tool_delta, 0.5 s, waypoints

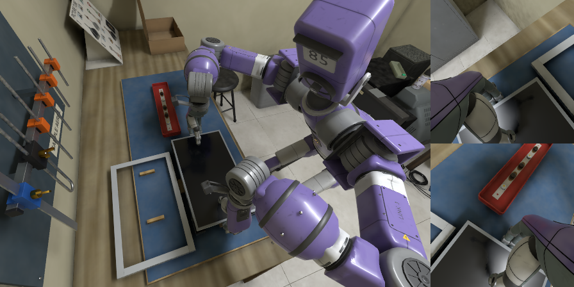R -45 589 484, 15 84 -52, -30 54 78, 44, tips 15 17 124, 21 76 125, 4 76 125, -13 77 121. L 50 591 217, -23 84 50, -26 -55 80, 44, tips 15 -17 124, 21 -76 125, 4 -76 125, -12 -77 122. Base. Camera 660, 3 78 62, 100 -4 0

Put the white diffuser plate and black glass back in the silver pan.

R499507510501496502498t500499500i500497499m500500500r501498500 L499497508500496497498t500500500i500504500m500500500r500502499
